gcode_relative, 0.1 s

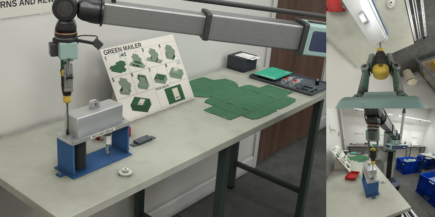R 826 -628 1073, 1 0 -100, 43 90 0, 31. Camera 1678 520 1581, -69 -62 -38, -68 73 5

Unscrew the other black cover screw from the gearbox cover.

G91 G1 X0.0 Y0.0 Z0.0 A0.0 B0.1 C12.3 S27.4
